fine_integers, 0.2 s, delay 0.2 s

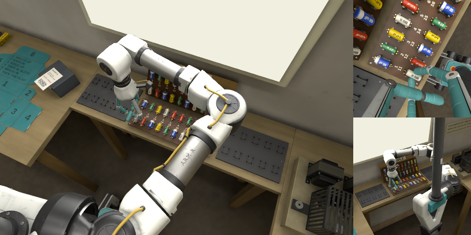R 487 -56 47, -6 -10 -99, -98 21 4, 38, tips 0 53 154, 10 5 199, -11 5 199. Base. Camera 96 -335 873, 45 13 -88, 24 -97 -2
48749,-5589,4701,19106,-23541,574,3821,0,5305,15434,1019,469,19897,-1119,496,19890,0,0,0

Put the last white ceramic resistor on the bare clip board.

48822,-4681,4315,19552,-23264,483,2329,0,5315,15420,-58,291,19571,67,343,19484,2,-23,4
